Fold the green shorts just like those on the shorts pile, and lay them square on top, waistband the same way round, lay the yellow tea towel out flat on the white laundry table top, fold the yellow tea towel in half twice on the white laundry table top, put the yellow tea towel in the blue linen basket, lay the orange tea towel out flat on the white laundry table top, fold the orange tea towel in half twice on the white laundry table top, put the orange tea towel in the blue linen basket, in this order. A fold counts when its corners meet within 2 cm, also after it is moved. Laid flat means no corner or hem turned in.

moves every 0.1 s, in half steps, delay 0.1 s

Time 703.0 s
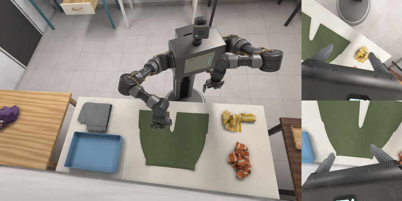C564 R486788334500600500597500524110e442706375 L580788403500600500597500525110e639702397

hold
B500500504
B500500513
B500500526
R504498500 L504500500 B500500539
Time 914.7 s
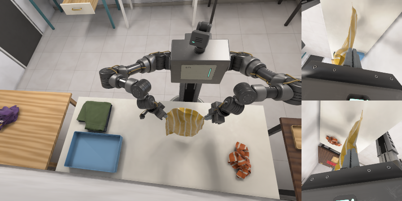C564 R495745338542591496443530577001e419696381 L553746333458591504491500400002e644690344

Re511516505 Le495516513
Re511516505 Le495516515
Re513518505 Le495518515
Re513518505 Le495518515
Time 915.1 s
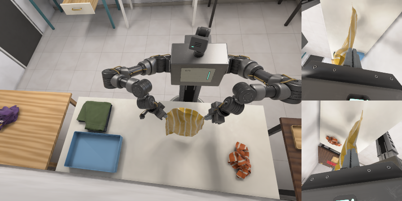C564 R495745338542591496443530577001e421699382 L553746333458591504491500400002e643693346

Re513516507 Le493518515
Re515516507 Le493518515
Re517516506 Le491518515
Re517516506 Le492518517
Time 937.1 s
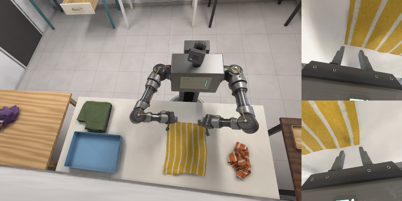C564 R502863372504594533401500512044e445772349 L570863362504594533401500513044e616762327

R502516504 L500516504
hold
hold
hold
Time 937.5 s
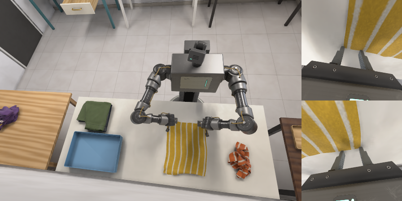C564 R503866373504594534401500512044e445774349 L570866363504594534401500512044e616764327

hold
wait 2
R500502500 L500502500
hold
L502502500
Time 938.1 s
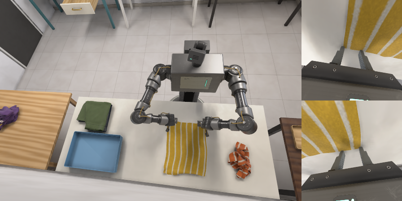C564 R503866373504594534401500512044e445774349 L570866362504594534401500513044e616765327

L502502500
R500502502 L500504502
R501502510 L501502510
R502502518 L502502520
R502502524 L503502526
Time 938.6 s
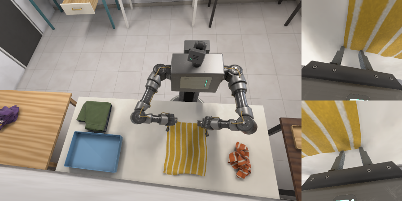C564 R503866375504594534401500512044e445775349 L571867364504594534401500512044e616765327

R503502526 L505502528
R503500526 L505502526
R505502526 L503502526
R505502526 L503502526
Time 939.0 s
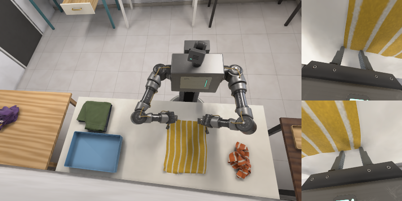C564 R504867380504594534401500512044e446776349 L571867369504594534401500512044e616766327

R503502526 L505502526
R503502526 L505502526
R503500526 L503502526
R503502526 L503502526
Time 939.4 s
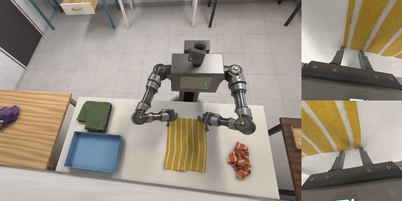C564 R504866385504594534401500512044e447778349 L572867374504594534401500512044e615768327

R502502524 L503502526
R502502524 L505502526
R502502524 L505502528
R503502526 L503502526
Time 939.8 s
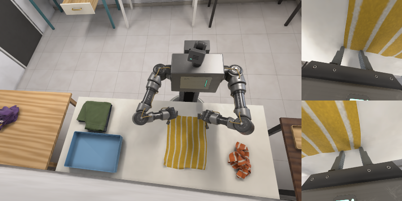C564 R505866390504594534401500512044e448780348 L572867379504594534401500512044e613769327

R502502524 L502502524
R502502516 L502502516
hold
hold
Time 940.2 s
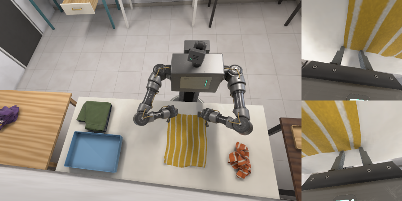C564 R505866393504594534401500512044e449781348 L573867382504594534401500512044e612770327

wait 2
B496500500
B485500500
B471500500
B464500500
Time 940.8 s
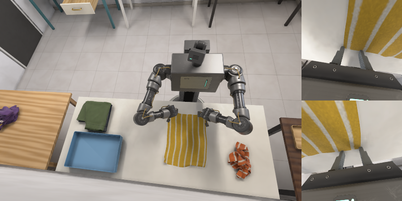C564 R505866396504594534401500512044e450780354 L573867385504594534401500513044e613770333

B467500500
B479500500
hold
hold
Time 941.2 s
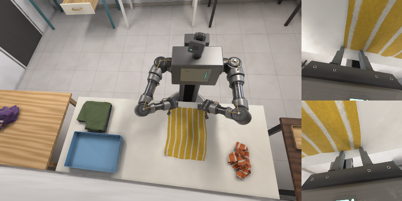C564 R507866410504594533401500512044e451781364 L574866399504594533401500513044e614770343

hold
hold
hold
hold
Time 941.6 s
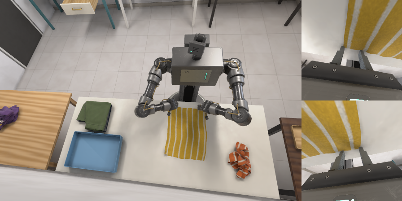C564 R507866408504594534401500512044e451781364 L574866398504594534401500513044e614770342

hold
R500500498 L500500498
hold
R500498500 L500498500
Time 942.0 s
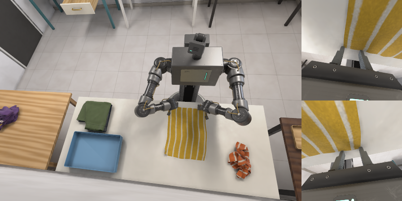C564 R507866408504594534401500512044e451781364 L574866398504594534401500513044e614770342

R500484496 L500484496
R499466490 L499466490
R498448476496500500500 L498448476496500500500
R496442462494500501500 L496442462494500501500
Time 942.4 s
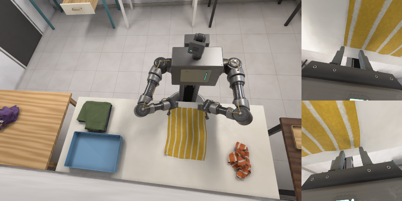C564 R506860406504594533401500512044e450774363 L574860395504594533401500512044e615764342

R492448444492500501500 L492448444492498501500
R491458433490500501500 L491458433490500501500
R490466425490500501500 L490466425490500501500
R490474423490500501500 L490474423490500501500e513458507
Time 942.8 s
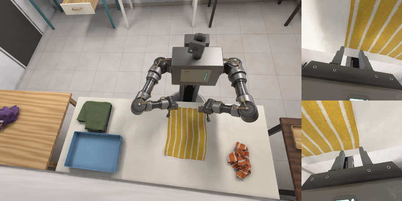C564 R505851392504596527401500512044e446762365 L572850382503596526401500512044e619752343

R490480423490500501500 L490480423490500501500e507464507
R490484421490500503500e496468504 L492484420490500501500e503472508
R490490419490500503500e500474502 L492490418490500501500
R492494418488500501500e502482502 L492494418490500501500
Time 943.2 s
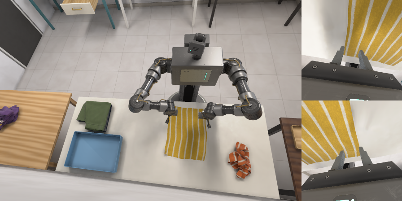C564 R502847376502598520401500512044e445756366 L570847365502598520401500512044e621746345

R492498418490500501500 L490498419490500501500
R490500419490500501500 L490500419490500501500
R490500419492500501500 L490500419490500501500
R490500421492500501500 L488500419492500501500
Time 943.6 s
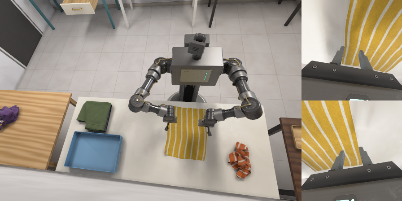C564 R500847358502599514401500512044e446755366 L568847348502599514401500512044e619745345

R490502421490500501500 L488502419492500501500
R490502419490500501500 L488502419490500501500
R490504419490500501500 L488504421490500501500
R492504420492502501500e525494489 L488504421492500501500e470506499
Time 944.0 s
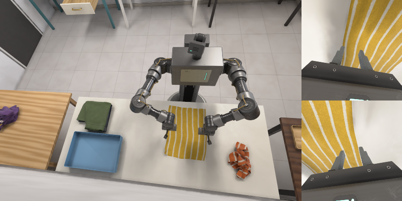C564 R498847341501600508401500512044e449755364 L566847331501600508401500512044e615746345

R490506421492500501500 L488504419492500501500e466508499
R490504419490500501500 L488506417490500501500e466512499
R490508421490500503500 L488508419490500501500e464516500
R492508420492500503500 L486508421490500501500
